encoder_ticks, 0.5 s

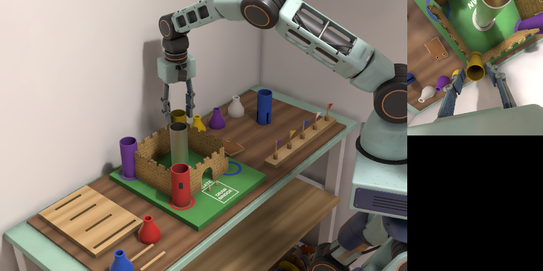R joints -4 54 -33 73 30 60 11, 623 -161 138, 1 -2 -100, 69 73 0, 58. Torso joints 359. Base. Camera 96 1203 986, 26 -80 -54, -95 -30 -2
2003,2668,1669,2877,2391,2734,2173,58,359,0,0,2048

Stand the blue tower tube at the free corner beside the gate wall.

2009,2621,1660,2891,2371,2762,2156,66,359,0,0,2048
